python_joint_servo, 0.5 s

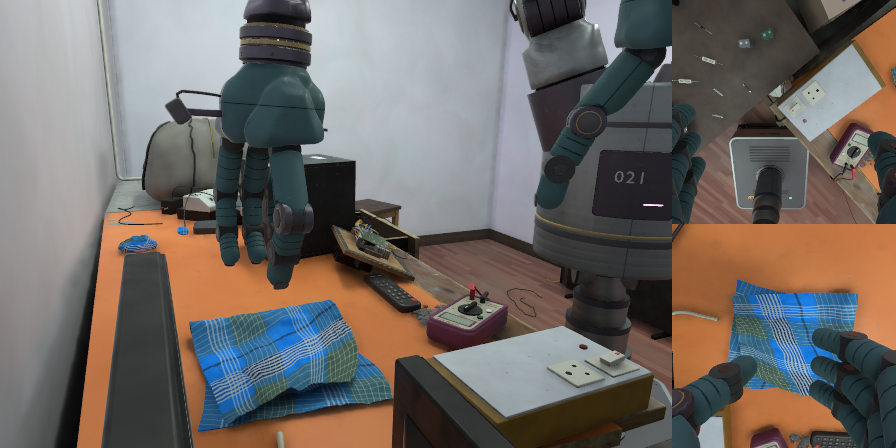R joints 2 58 -41 72 19 46 99, 769 -547 928, 4 -6 -100, -71 -70 2, 65, tips 0 -48 232, 37 45 235, 0 46 235, -37 46 235. L joints -29 55 -9 84 -15 50 123, 717 -97 1028, -1 0 -100, 0 -100 0, 202, tips 0 120 232, 37 -117 234, 0 -117 234, -37 -117 234. Torso joints 197. Camera 1294 -272 1117, -92 -32 -25, -33 94 0
right.servo_j([0.041, 1.017, -0.724, 1.262, 0.340, 0.800, 1.732])
right.gripper.move(0.065)
right.move_thumb(0.000, -0.048, 0.232)
right.move_index(0.037, 0.045, 0.235)
right.move_middle(0.000, 0.046, 0.235)
right.move_ring(-0.037, 0.046, 0.235)
left.servo_j([-0.498, 0.964, -0.152, 1.460, -0.257, 0.880, 2.153])
left.gripper.move(0.202)
left.move_thumb(0.000, 0.120, 0.232)
left.move_index(0.037, -0.117, 0.234)
left.move_middle(0.000, -0.117, 0.234)
left.move_ring(-0.037, -0.117, 0.234)
torso.move(0.197)

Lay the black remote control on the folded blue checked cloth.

right.servo_j([0.054, 0.888, -0.698, 1.427, 0.308, 0.679, 1.553])
right.gripper.move(0.066)
right.move_thumb(0.000, -0.048, 0.231)
right.move_index(0.037, 0.046, 0.235)
right.move_ring(-0.037, 0.046, 0.234)
left.servo_j([-0.498, 0.964, -0.152, 1.461, -0.257, 0.876, 2.152])
